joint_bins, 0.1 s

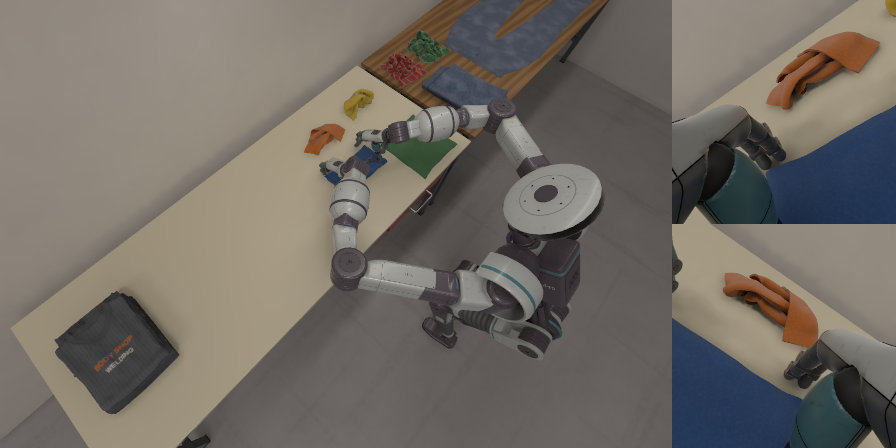R joints 119 40 -88 98 50 -70 66, 869 -119 825, 3 1 -100, 100 -2 3, 119, tips 21 -14 151, 30 127 155, 5 128 154. L joints 128 38 -99 96 55 -64 69, 880 102 826, 3 0 -100, -100 1 -3, 103, tips 21 5 153, 30 -117 155, 6 -118 154. Torso joints 292. Base. Camera 314 772 2178, 27 -33 -90, -74 -67 2

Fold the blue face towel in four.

125 128 130 128 126 128 127 253 128 129 128 128 128 128 128 128 128 127 128 128 127 127 129 128 220 128 128 128 128 128 128 128 128 128 131 128 128 128
